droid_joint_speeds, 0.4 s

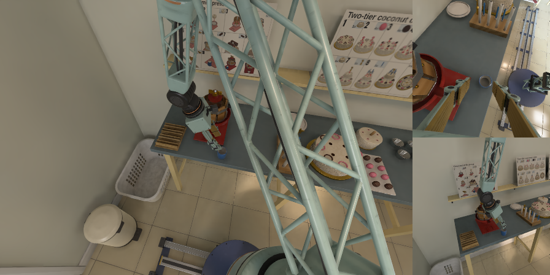R joints -41 45 121 -44 33 -21, 559 290 130, 12 -40 -91, -97 -23 -2, 72. Torso joints 264. Base. Camera 52 227 844, 58 13 -81, 23 -97 0

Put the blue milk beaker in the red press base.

[-0.01, 0.10, 0.05, -0.18, -0.10, 0.16, 0.59, 0.000, 0.000, 0.000, 0.000]
